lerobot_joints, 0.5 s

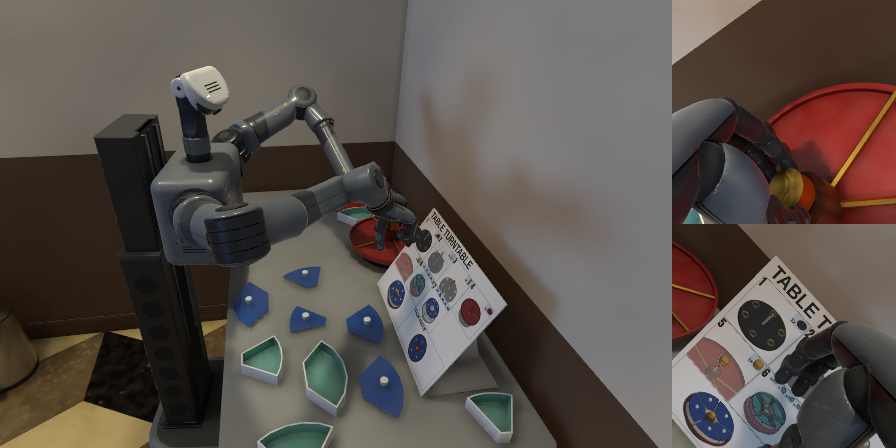R joints 103 85 -94 130 79 -52 52, 547 -132 253, 0 0 -100, 92 38 0, 56, tips 17 11 124, 27 83 125, 6 83 125, -13 40 66. L joints 105 64 -120 114 60 -64 116, 614 207 112, -1 0 -100, -84 -55 1, 25, tips 17 -23 123, 25 -66 125, 6 -64 125, -13 -42 57. Torso joints 566. Base. Camera 348 -1037 841, 5 86 -51, 100 -4 2
{"right_j1.pos": 103.4, "right_j2.pos": 85.1, "right_j3.pos": -93.6, "right_j4.pos": 130.2, "right_j5.pos": 78.7, "right_j6.pos": -51.6, "right_j7.pos": 52.2, "right_grip.pos": 59, "right_thumb_x.pos": 17.3, "right_thumb_y.pos": 10.5, "right_thumb_z.pos": 123.6, "right_index_x.pos": 26.9, "right_index_y.pos": 83.2, "right_index_z.pos": 125.0, "right_middle_x.pos": 5.6, "right_middle_y.pos": 83.5, "right_middle_z.pos": 124.9, "right_ring_x.pos": -13.1, "right_ring_y.pos": 40.1, "right_ring_z.pos": 66.4, "left_j1.pos": 105.1, "left_j2.pos": 63.9, "left_j3.pos": -119.8, "left_j4.pos": 114.2, "left_j5.pos": 59.6, "left_j6.pos": -63.6, "left_j7.pos": 115.5, "left_grip.pos": 26, "left_thumb_x.pos": 16.7, "left_thumb_y.pos": -23.2, "left_thumb_z.pos": 123.4, "left_index_x.pos": 25.3, "left_index_y.pos": -66.4, "left_index_z.pos": 124.8, "left_middle_x.pos": 5.6, "left_middle_y.pos": -63.7, "left_middle_z.pos": 124.6, "left_ring_x.pos": -13.4, "left_ring_y.pos": -41.7, "left_ring_z.pos": 57.4, "t1.pos": 566.4, "forward.pos": 0.0, "left.pos": 0.0, "turn_left.pos": 0.0}

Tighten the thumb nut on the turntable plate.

{"right_j1.pos": 103.3, "right_j2.pos": 85.3, "right_j3.pos": -93.7, "right_j4.pos": 130.4, "right_j5.pos": 78.5, "right_j6.pos": -51.5, "right_j7.pos": 52.2, "right_grip.pos": 59, "right_thumb_x.pos": 17.2, "right_thumb_y.pos": 10.7, "right_thumb_z.pos": 123.6, "right_index_x.pos": 27.3, "right_index_y.pos": 84.0, "right_index_z.pos": 125.0, "right_middle_x.pos": 5.6, "right_middle_y.pos": 83.9, "right_middle_z.pos": 124.9, "right_ring_x.pos": -13.3, "right_ring_y.pos": 40.7, "right_ring_z.pos": 65.8, "left_j1.pos": 107.6, "left_j2.pos": 73.3, "left_j3.pos": -127.6, "left_j4.pos": 113.6, "left_j5.pos": 62.0, "left_j6.pos": -24.4, "left_j7.pos": 61.4, "left_grip.pos": 11, "left_thumb_x.pos": 17.9, "left_thumb_y.pos": -38.3, "left_thumb_z.pos": 119.7, "left_index_x.pos": 24.2, "left_index_y.pos": -56.6, "left_index_z.pos": 122.4, "left_middle_x.pos": 5.6, "left_middle_y.pos": -56.0, "left_middle_z.pos": 121.6, "left_ring_x.pos": -13.3, "left_ring_y.pos": -42.0, "left_ring_z.pos": 56.6, "t1.pos": 567.4, "forward.pos": 0.0, "left.pos": 0.0, "turn_left.pos": 0.0}
